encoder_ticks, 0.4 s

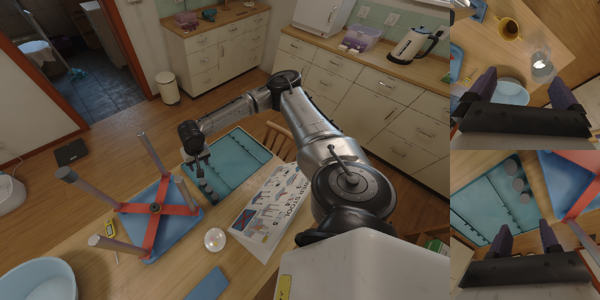R joints 69 69 -89 116 75 -77 89, 423 -357 214, -1 0 -100, 65 76 0, 50. L joints 66 75 -72 133 82 -90 58, 360 330 310, 0 0 -100, 0 100 0, 94. Torso joints 550. Base. Camera 188 -67 809, 22 -54 -81, -92 -38 0
2836,2833,1033,3365,2905,1173,3063,50,2801,2900,1226,3566,2980,1020,2704,94,550,0,0,2048

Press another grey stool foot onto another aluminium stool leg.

2777,2793,982,3299,2842,1266,3066,50,2801,2900,1227,3567,2981,1020,2703,94,549,0,0,2048
